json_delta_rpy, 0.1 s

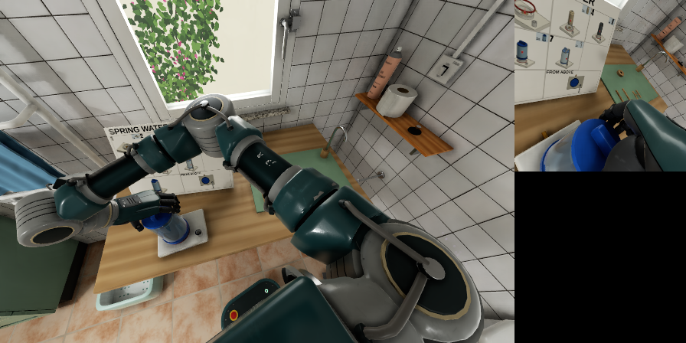R 439 109 181, 0 0 -100, 28 -96 0, 88, tips 15 -5 125, 21 99 125, 4 98 125, -13 95 122, -28 94 107. Base. Head -31 53. Camera 118 -38 657, 51 -31 -80, -51 -86 0

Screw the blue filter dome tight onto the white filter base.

{"arm": {"grip": 1.00}}
